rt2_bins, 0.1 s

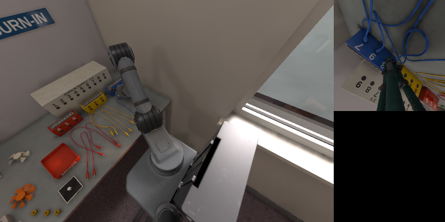R 686 -196 49, 80 -4 -59, -59 3 -80, 13. Base. Camera -18 110 725, 33 -47 -82, -82 -58 0

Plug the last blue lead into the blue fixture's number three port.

0 130 128 128 128 128 128 255 128 128 128
